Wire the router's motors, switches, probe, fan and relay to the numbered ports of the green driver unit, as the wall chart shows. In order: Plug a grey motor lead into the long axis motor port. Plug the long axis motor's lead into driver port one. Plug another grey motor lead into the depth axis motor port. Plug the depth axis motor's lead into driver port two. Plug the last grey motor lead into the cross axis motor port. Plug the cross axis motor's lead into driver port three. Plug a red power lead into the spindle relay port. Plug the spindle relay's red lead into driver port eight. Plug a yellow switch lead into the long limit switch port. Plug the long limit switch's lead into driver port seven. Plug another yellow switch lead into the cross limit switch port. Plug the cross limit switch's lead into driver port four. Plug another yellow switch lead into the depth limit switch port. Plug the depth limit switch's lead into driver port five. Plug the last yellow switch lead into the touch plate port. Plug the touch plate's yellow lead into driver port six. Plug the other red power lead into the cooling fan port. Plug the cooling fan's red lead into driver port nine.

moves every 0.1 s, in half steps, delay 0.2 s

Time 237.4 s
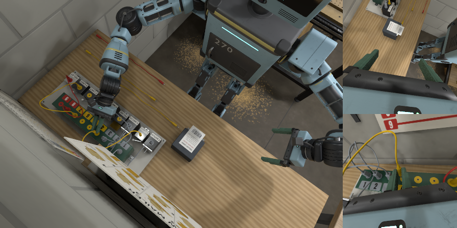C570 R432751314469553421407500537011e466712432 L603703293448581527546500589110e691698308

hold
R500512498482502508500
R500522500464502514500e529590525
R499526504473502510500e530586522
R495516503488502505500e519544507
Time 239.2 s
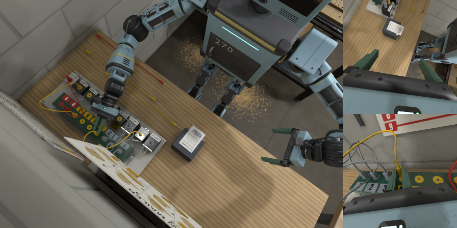C570 R431756315464534413408500539011e472728436 L603704293448581527546500589110e691698308

hold
R500498502
hold
hold
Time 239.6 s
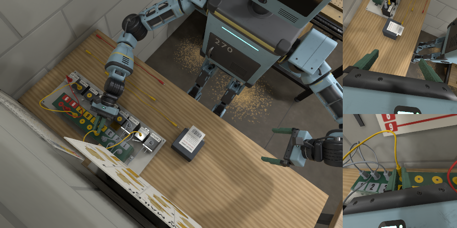C570 R431755315464536414408500539011e471726436 L603703293448581527546500589110e691698308

hold
R499504506514500493500
R498508510525500490500
R498508510518500492500
R501514504
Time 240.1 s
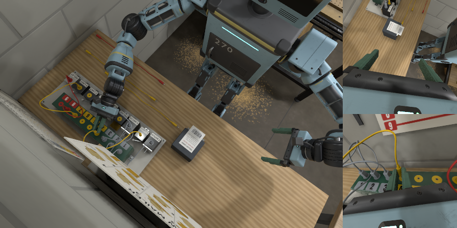C570 R431755315465540415408500539011e470724436 L603703293448581527546500589110e691698308

R500514500
R500520500
hold
hold
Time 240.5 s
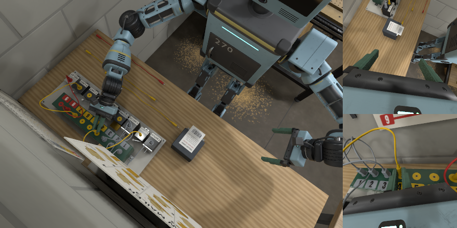C570 R431756316466547418408500539011e468720435 L603703293448581527546500589110e691697308

R501520502
hold
R501518502
R501506502
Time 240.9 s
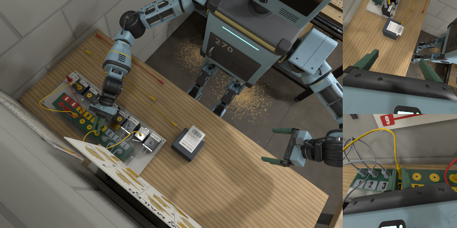C570 R431756316466546418408500539011e469721435 L603703293448581527546500589110e691698308

R501494502
R501492502
hold
hold
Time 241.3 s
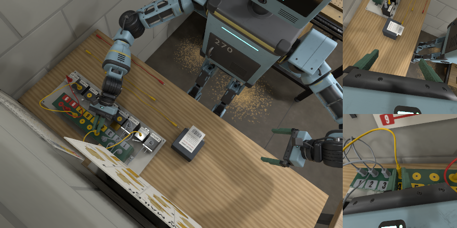C570 R431756316466548419408500539011e468720435 L603703293448581527546500589110e691698308

hold
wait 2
R502504499493500502500
R503508497486500505500
R503510497490500506500
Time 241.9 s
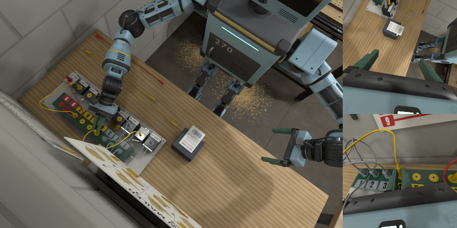C570 R431755316466548419408500539011e468720435 L603703293448581527546500589110e691697308

R500508498
R497510497
R495510497
R497512497
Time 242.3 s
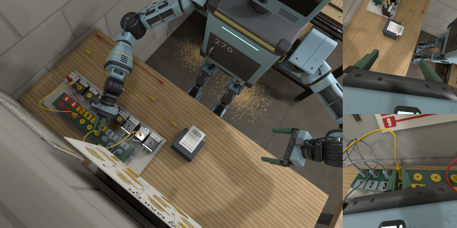C570 R431756316465542416408500539011e470724436 L603703293448581527546500589110e691697308

R500510498
R504510499
R506510501
R507510506
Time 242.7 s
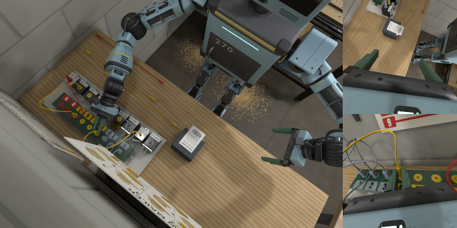C570 R431756315464541416408500539011e470724436 L603703293448581527546500589110e691697308

R504510507
R498510508
R494510507
R493510504
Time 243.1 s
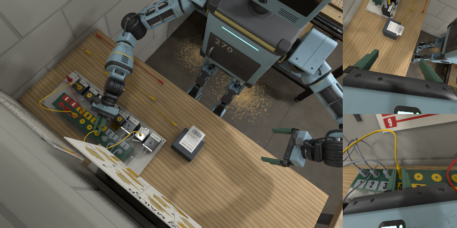C570 R432756316464540416408499539011e470725436 L603703293448581527546500589110e691698308

R491512502
R494516501
R496520501
R498520501
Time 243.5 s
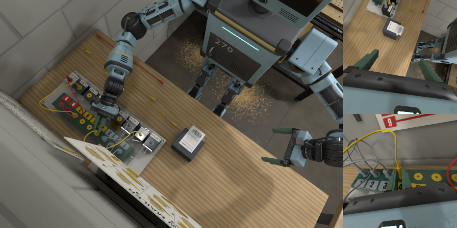C570 R432756316465541416408500538011e470724436 L603703293448581527546500589110e691698308

hold
R498520501502500499500
hold
hold
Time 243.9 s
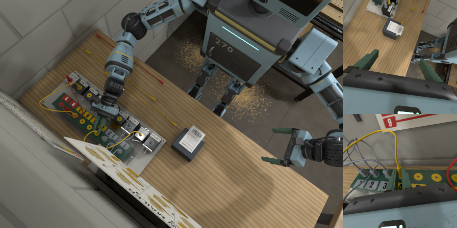C570 R431756316465540416408500539011e470725436 L603703293448581527546500589110e691697308

hold
R498506501e496490501
R498494501e491484502
R498492501
